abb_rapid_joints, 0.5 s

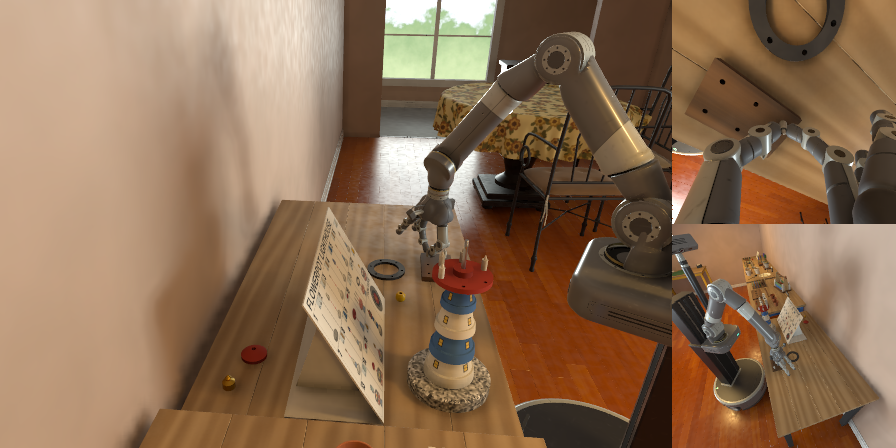R joints 8 32 2 112 -14 37 15, 577 -71 46, 7 -4 -100, 88 -46 8, 5, tips 0 -16 175, 30 114 165, 0 12 177, -30 113 166. Torso joints 645. Base. Camera 72 1185 759, 50 -75 -43, -83 -56 1
MoveAbsJ [8.1,32.3,1.5,111.9,-14.4,36.8,15.3], vmax, fine, tool0;
g_MoveTo 4.8;
Set_thumb [0.0,-15.6,175.0];
Set_index [30.3,114.4,165.2];
Set_middle [0.0,12.4,177.4];
Set_ring [-30.3,113.2,165.9];
Set_torso [645.5];
Set_base [0.0,0.0,0.0];

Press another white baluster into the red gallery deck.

MoveAbsJ [7.7,28.8,2.0,112.8,-15.1,39.8,13.6], vmax, fine, tool0;
g_MoveTo 0.0;
Set_thumb [0.0,-4.6,170.0];
Set_index [30.3,99.1,175.1];
Set_middle [0.0,-6.1,169.0];
Set_ring [-30.3,98.1,175.3];
